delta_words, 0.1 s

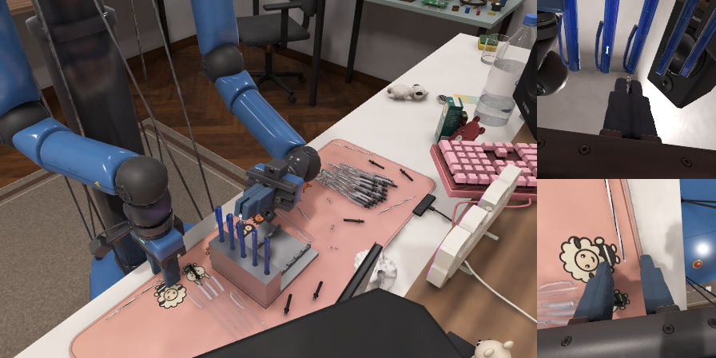R -187 609 456, 0 100 0, -72 0 70, 32. L -35 446 460, -49 -25 -84, 86 1 -50, 3. Base. Camera 1375, 0 64 77, 100 -1 0

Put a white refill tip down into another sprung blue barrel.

R left 1 down 4 tipaway 0 L down 5 tipaway 0 close 3 B500500500
